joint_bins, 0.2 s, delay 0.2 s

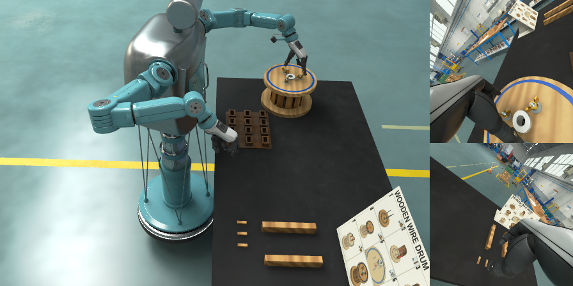R joints 61 108 -43 130 -91 62 -148, 364 -416 1164, 0 1 -100, 100 -1 0, 26, tips 15 18 124, 15 75 125, 6 43 74. L joints 55 63 -41 102 73 -68 4, 519 333 1059, 0 0 -100, -90 43 0, 69, tips 15 12 123, 15 -100 125, 6 -43 74. Torso joints 369. Base. Camera 582 -1382 2157, -18 70 -69, 96 28 2

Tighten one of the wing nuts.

128 128 128 128 128 128 128 67 128 128 128 128 128 128 128 128 128 132 116 122 143 76 89 220 118 128 121 128 128 131 128 128 128 128 128 128 128 128
